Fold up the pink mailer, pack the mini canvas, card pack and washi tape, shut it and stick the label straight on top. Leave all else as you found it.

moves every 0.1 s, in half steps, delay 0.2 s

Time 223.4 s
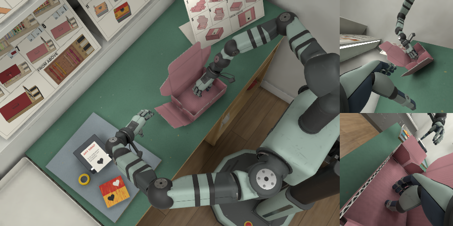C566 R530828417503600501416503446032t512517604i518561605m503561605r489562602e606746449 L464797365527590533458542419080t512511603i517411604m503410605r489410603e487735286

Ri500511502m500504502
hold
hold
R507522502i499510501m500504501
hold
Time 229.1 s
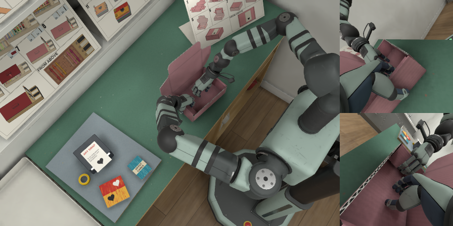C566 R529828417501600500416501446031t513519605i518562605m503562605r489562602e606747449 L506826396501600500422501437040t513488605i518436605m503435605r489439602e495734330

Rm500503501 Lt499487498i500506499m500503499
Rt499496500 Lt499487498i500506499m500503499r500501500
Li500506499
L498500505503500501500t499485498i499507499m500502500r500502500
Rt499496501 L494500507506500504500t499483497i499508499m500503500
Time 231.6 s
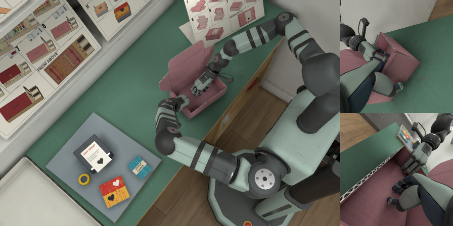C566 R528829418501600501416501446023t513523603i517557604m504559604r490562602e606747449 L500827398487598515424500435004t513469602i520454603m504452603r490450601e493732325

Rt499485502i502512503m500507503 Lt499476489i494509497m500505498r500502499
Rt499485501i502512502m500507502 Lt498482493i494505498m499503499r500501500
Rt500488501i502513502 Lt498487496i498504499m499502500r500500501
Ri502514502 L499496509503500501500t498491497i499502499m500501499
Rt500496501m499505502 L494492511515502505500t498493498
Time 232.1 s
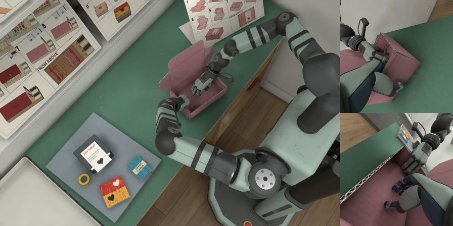C566 R528829418500600501416501446037t512511605i517558605m504562605r490562602e606747449 L500827397487598515424500435005t512470603i518453604m503452604r490451601e493732325

Rt500497500i502515501 L491490514528506511500t498494498i500501499m500500499e487514473
Rt500499500 L489488515536506514500t499495498e485518467
Rt500501500i502515501 L488486513537506513500t499495499i500500501m500499501
Rt501502500i502515501m500502502 L488488513537506511500i500499501
Rt501503500 L488490513534506506500t500495499
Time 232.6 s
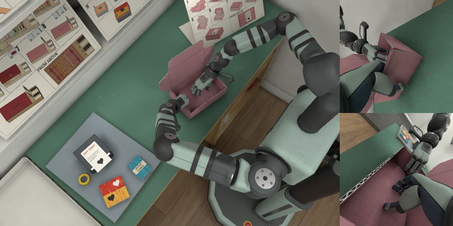C566 R528828418500600501416501446039t512510605i518560605m503564605r490562602e606747449 L498825400479591536421506439007t511472604i517453604m504452603r490451602e490734319

Rt501504499m500501501 L492496507529504491500i500501500
Rt501506499 L494498502524500478500t502494498
Rt501507499i501514500 L496506500517500478500
Rt501506500m500500501 L498512501513500484500
L498520501t501495499
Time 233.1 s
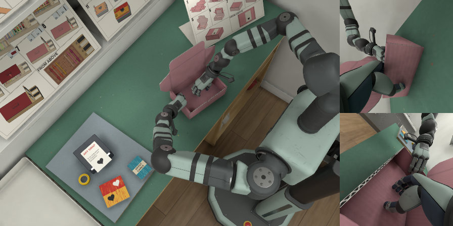C566 R528829418500600500416500446035t513515604i518561606m503564606r490562602e606747449 L497824402487581557421526444008t512472604i517452605m504451604r490449602e488744313

L500528500
Rt501505500i500509500m500499501 L501534502499500498500
Ri500507501 L502536499
Rm501498501 L501536497r500501500
Ri500504501
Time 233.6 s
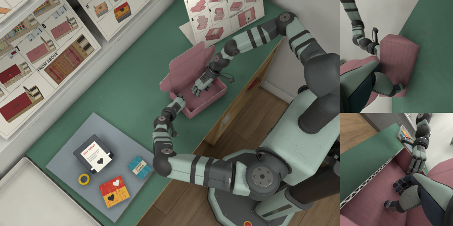C566 R529828418500600501416501446038t512515605i518568606m502564605r490562602e606747449 L497826403489579560423532445009t511473604i517453605m504451604r490450602e489749313

Rt501504499i500503500
Ri500502500m501498500
Ri500501500 Lt502496499
Ri500501500 L502528499498500505500t501499500
Ri500499500 L502522499495500508500t500501500i500499500r500499500
L502518499494500511500m500499500
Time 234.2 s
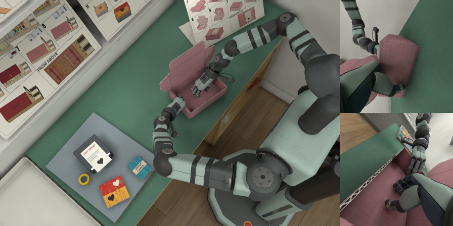C566 R528829417500600500416500446034t512518604i518566605m503561605r490562602e606747449 L497827403489580559423531444009t510474604i517453605m504451604r489449602e489748313

Rt501503500i500498500 L504512500495500510500t500501500i500498500m500498500r500498500
Ri500497500 L506506500495500510500t500501500i500498500m500498500
Ri500497501 L506502500494500511500t500503500i500496500m500496500r500497500
Ri500496501m500501501 L507498502494500511500t501506500i500491500m500493500r500492500
L506492500495500510500t502509500i500488500m500490501r500490500
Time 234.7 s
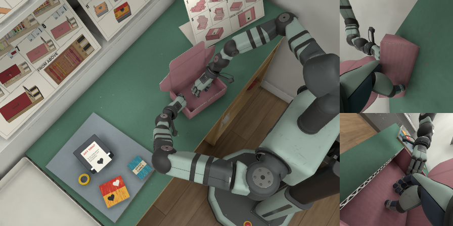C566 R528829417500600500416501446034t513517604i518565605m504560605r490562602e606747449 L497826403484582555421522443014t510476604i517450605m504448604r489447603e489743315

Ri499495500 L504488500495500510500m500492501
Rm500502500 L502488499495498508500t502504500
Rt501503500i499494500 L500492500t501501500m500498500
Ri500493500m500503500 L500498500
Rt501502500
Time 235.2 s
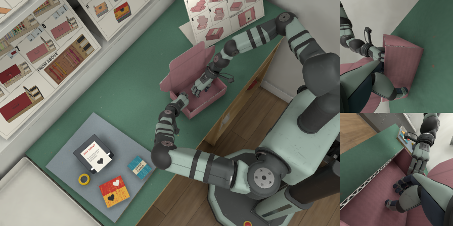C566 R528829417500600500416500446033t512518604i517565606m504561605r490562602e606747449 L498824403478583551420514442033t512484604i518438605m504438605r489437603e489738316

Ri500492499m500501500
R514522503m500499500 L504494499
R516484502t501503500i500492499 L510456487m500499500e494470479
R516440502i500491499 L517418476497500499500e492438458
R508398499t500499500i500497500 L516410470494496490500
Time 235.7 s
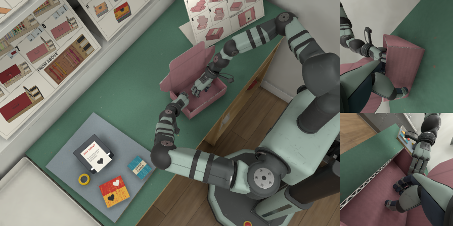C566 R529828418502600500416502446030t513518604i517560605m504562605r490562602e607746449 L498821402478583551420514442033t512484604i518438605m504438605r489437603e488735314

R513388499501502502500i500503500 L513426467489490478500
R536406514500512506500i500505500 L504448466484484470500
R560426532498520511500e602480514 L495456470483482468500
R583448543498528516500t500499500e631500505 L488458470483478472500
R594458547496530519500 L483456468484474476500
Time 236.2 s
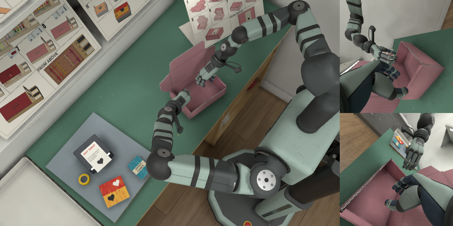C566 R536804421498600501412499452031t513518604i517561605m504562605r490562602e621734452 L500803394490591541430523432034t512484604i517438605m504437605r489437603e488723303

R597462546496532519500 L476454460486470482500
R597464546496532519500 L467456453486466486500
R592466544496532519500 L461458451487464488500
R593466545496530519500 L458458452487464490500
R595466547496530519500 L458458454486464492500
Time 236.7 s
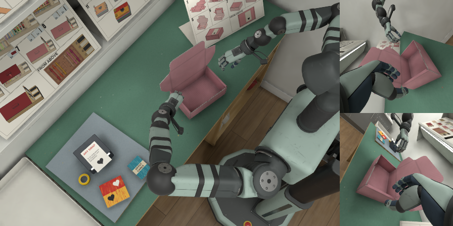C566 R560794433481598501404482480032t513517604i517561605m504562605r490562602e660737444 L494792383496596527456523413034t512484604i517438605m504437605r489437603e489715289

R595466547496532519500 L461458455486464492500e515478456
R595466545496532519500 L460456453486464491500e516482457
R592464544498532518500e579514399 L460456453486464491500
R595464545498532518500 L458456452486464492500
R589468542496530517500 L459460456488466492500
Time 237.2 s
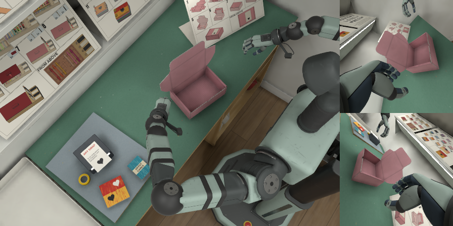C566 R583785446465594506407465508032t513517604i517561605m504562605r490562602e688742419 L483781371498599515488514402034t512484604i517438605m504437605r489437603e494709277

R555480526498518511500 L476474473492478495500
R521492511
R501500502
L498502501
hold
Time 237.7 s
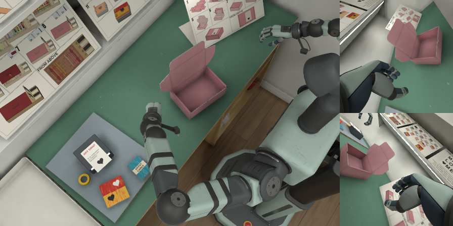C566 R595780452459591510412458521032t513517604i517561605m504562605r490562602e695744405 L478775365500600508505508400034t512484604i517438605m504437605r489437603e496706273

hold
L504498494
L504498494
R501500497 L502498495
hold
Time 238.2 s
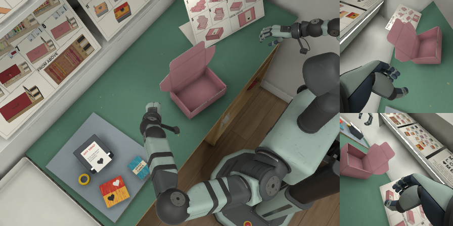C566 R595780452459591510412458521032t513517604i517561605m504562605r490562602e695744405 L478775364500600508505508400034t512484604i517438605m504437605r489437603e496706272

hold
Li500499500
Lt500505501i500493500m500498500
Lt500519501i500478498m499486500r500492500
Lt499534495i500465493m499470496r500476497
Lt499538486i500462486m500463490r500465492
Lt500529484i500473486m500469488r500466489
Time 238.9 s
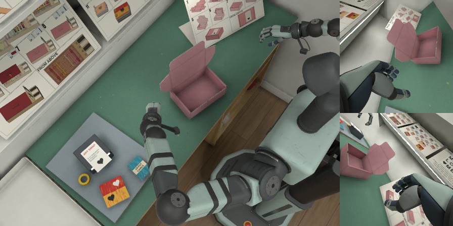C566 R595780451459591510412458521032t513517604i517561605m504562605r490562602e695744405 L478775364500600508505508400069t512502605i518417603m503423605r489428602e496706272

Lt499516488r500478491
Lt501506493m500490493r500487493
Lr500493495
Lt501501499m500497498r500496496
B499508492
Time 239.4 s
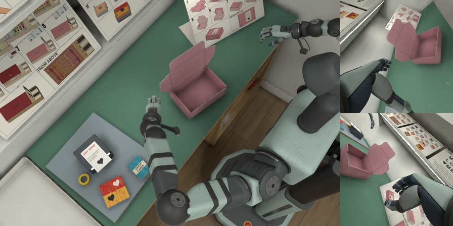C566 R595780452459591510412458521032t513517604i517561605m504562605r490562602e695744405 L478775364500600508505508400080t512531589i518390589m503390591r489391590e496706272

B498522477
B497538461
B496548451
B496553447
B497547452
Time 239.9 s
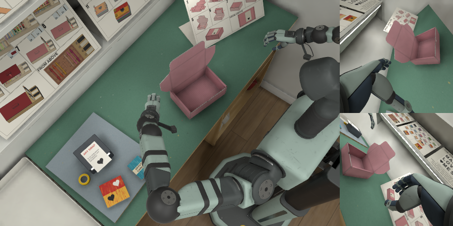C566 R600780441460591514414458529032t513517604i517561605m504562605r490562602e695744385 L475775366500600508495508400080t512531589i518390589m503389591r489389588e484707271

B498536462
B498520479
hold
hold
hold
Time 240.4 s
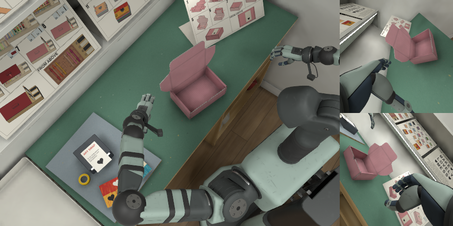C566 R603780428462591518418458539032t513517604i517561605m504562605r490562602e691744362 L470775367502600508484508402080t512531589i518390589m503389591r489389588e470706274

hold
hold
hold
hold
hold
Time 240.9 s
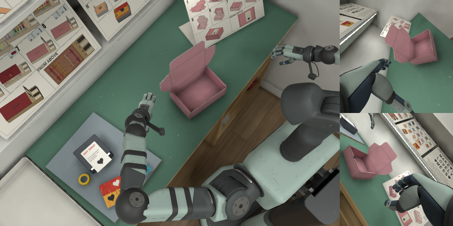C566 R604780428462591518418458538032t513517604i517561605m504562605r490562602e692744362 L471775367502600508484508402080t512531589i518390589m503389591r489389588e470706273

hold
R501504497 L501504497
R501516497e501518502 L499516498e501518502
R499532498e501536502 L499534498e500536500
R499546498e499548503 L501546497e500546500
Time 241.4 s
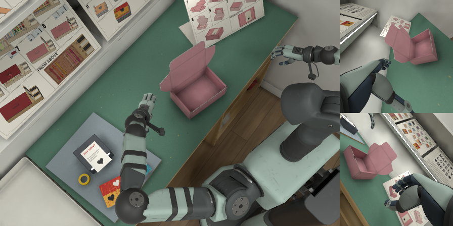C566 R604782428462591518418458538032t513517604i517561605m504562605r490562602e692745362 L471777367501600508484508402080t512531589i518390589m503389591r489389588e470708273

R499554498e501546502 L501554497e497548503
R502548499e500542500 L501548497e499544503
R501544497e500542500 L501544497e499544503
R501538497e500542500 L501538497e500542500
R501538497e501542502 L501538497e500542500
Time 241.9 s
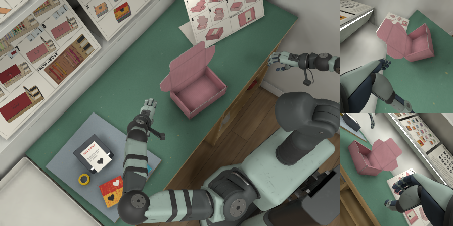C566 R604795428462591518418458538032t513517604i517561605m504562605r490562602e692757362 L471789367501600508484508402080t512531589i518390589m503389591r489389588e470720273

R501532497e501540502 L499532498e502538499
R499518498e501530502 L499518498e502526499
hold
R501498497
hold
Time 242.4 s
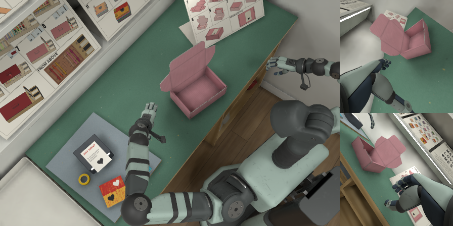C566 R604801428462591518418458538032t513517604i517561605m504562605r490562602e692765362 L471796367501600508484508402080t512531589i518390589m503389591r489389588e470727273

hold
L477502464498490501500t500499501i500501501m500501501r500500501
L455502428498480501500t500496504i500504504m500505504r500504504
L443500408497476499500i500505504m500506504r500505504
L442500407497476499500t500496504i500505504r500505503
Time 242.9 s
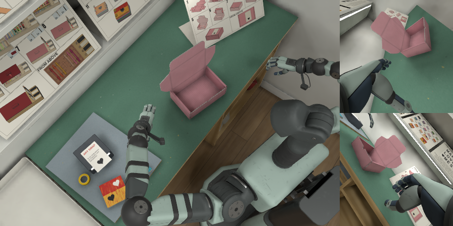C566 R604801428462591518418458538032t513517604i517561605m504562605r490562602e692765362 L467796360501600507491507401080t512530590i518391591m503390592r489390589e470729266

L442500411496476501500t500498501i500502501m500501500
L445500414496476501500t500490506i500507504m500503501r500501501e512566431
L445500414496476500500t500501500i500500501m500500501e510582438
L444502412496476500500t500499500i500501501m500500501e512584448
L441500409494474502500t501491504i500506502m500504502e514574460
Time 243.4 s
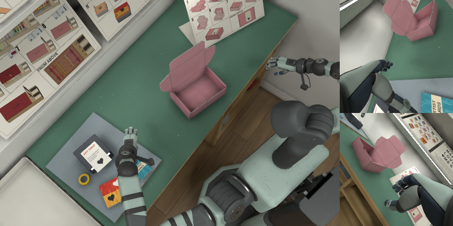C566 R604801428462591518418458538032t513517604i517561605m504562605r490562602e692765362 L452797337501600505513505401080t512523596i517398596m503396595r489395592e473745246

L442500411494474502500t500501499i500499499m501500500e516562468
L442498411496474500500m500499499e515548473
L444498410496476500500e517536476
L444500410494476500500m500499500e516526481
L448500415494476500500e515518483
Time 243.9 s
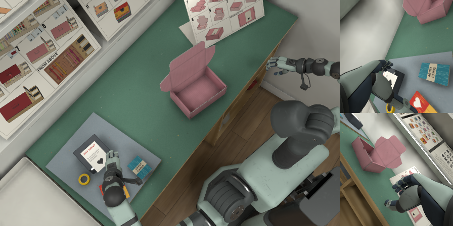C566 R604801428462591518418458538032t513517604i517561605m504562605r490562602e692764362 L438797314500600502534502406080t512525594i518396595m503395595r489395592e478761237

L466498447496484501500e509508490
L488498479e503500497
hold
hold
hold
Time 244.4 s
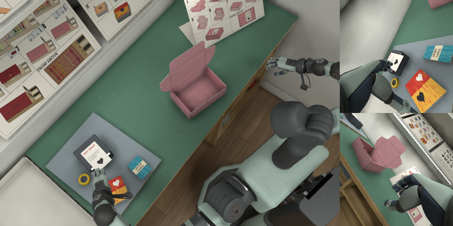C566 R604801428462591518418458538032t513517604i517561605m504562605r490562602e692765362 L430798302500600500544500410080t512526594i518396595m504395596r489395592e480763235

hold
L501498502
hold
L501500502
hold
hold
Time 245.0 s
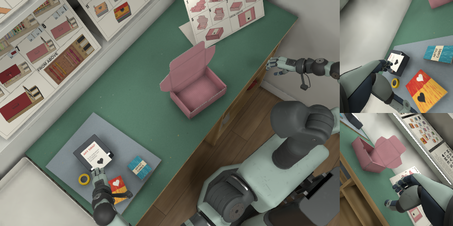C566 R604801428462591518418458538032t513517604i517561605m504562605r490562602e692765362 L430798303500600500544500410080t512526594i518396595m504395596r489395592e480763235

L502498499
L510520494503498501500
L524560484504496500500e533538468
L522592485504496500500e539538463
L506602498
L494594511
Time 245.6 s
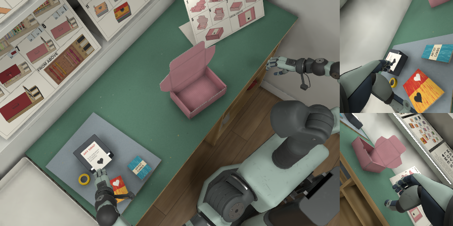C566 R604801428462591518418458538032t513517604i517561605m504562605r490562602e692765362 L433806301500600501546501411080t512526594i518396595m504395596r489395592e485768231

L490580513
L495552508
L499522503
hold
hold
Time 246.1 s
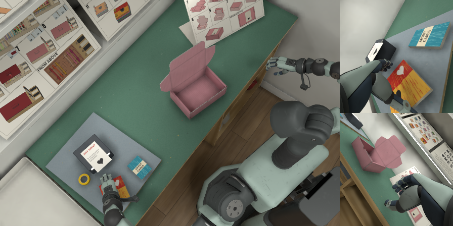C566 R603801428462591518418458538032t513517604i517561605m504562605r490562602e692765362 L432826303499600502547502412080t512526594i518396595m504395596r489395592e485769230

hold
Lt500498502i500504503m500504503r500503503
Lt500495504i500507505m500507505r500507505
Lt500492506i500510507m500510507r500510506
Lt500490506i500511507m500511507r500511506
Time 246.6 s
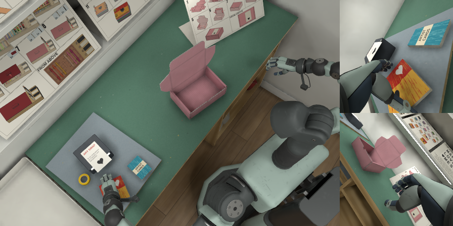C566 R604801428462591518418458538032t513517604i517561605m504562605r490562602e692765362 L432826303499600502547502412080t512524596i518399597m504398598r489398595e485769230

Lt500494504i500507504m500508504r500511505
Lt501506496i500506502m500506502r500504502
Lt500497501m500501500r500498499
Lt500483506i500505502m500501500r500498499
Lt500480508i500501501r500499500
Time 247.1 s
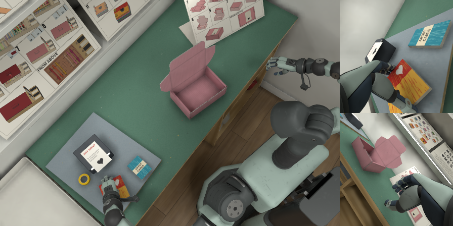C566 R604801428462591518418458538032t513517604i517561605m504562605r490562602e692765362 L432825303499600502547502412080t513522598i517410604m504409605r489408601e485769230

Lt500483506m500501500r500499500
Lt500485505
L500504500r500501500
hold
hold
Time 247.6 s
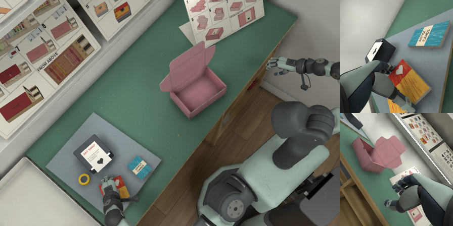C566 R604801428462591518418458538032t513517604i517561605m504562605r490562602e692765362 L432825303499600501547502412080t512517600i517408603m504408604r489406600e485769230

L503476497
L506446493t500485505i500505502m500503501r500499500
L509422490t500490503i500505501m500503500
L515410488t500495501i500503501m500501500
L525408497500506500500t500506499i500499500m500500501r500501501
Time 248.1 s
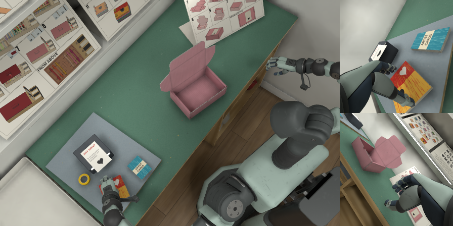C566 R604801428462591518418458538032t513517604i517561605m504562605r490562602e692765362 L433816302499600502547502412080t512504605i517413605m504410605r489406600e486769230

L521438505i500498499m500498500r500504502
Lt500505499i500497499m500502501r500505502
Lr500504501
hold
Lt501503499i500497499m500497499r500497499
